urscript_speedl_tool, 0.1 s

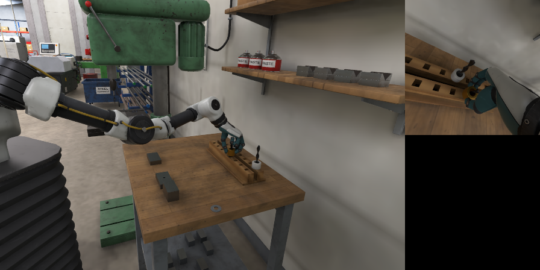R 137 407 937, 0 100 0, 99 0 11, 27, tips 15 26 124, 24 68 125, 6 68 125, -10 43 56, -22 42 51. Camera 489, 1 34 94, 100 -3 0

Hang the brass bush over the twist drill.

speedl(in_tool([0.002, -0.002, 0.024, 0.00, 0.00, 0.00]), a=5)
rq_move(224)
set_thumb([0.000, 0.000, 0.000])
set_index([0.000, 0.000, 0.000])
set_middle([0.000, 0.000, 0.000])
set_ring([0.000, 0.000, 0.000])
set_little([0.000, 0.000, 0.000])
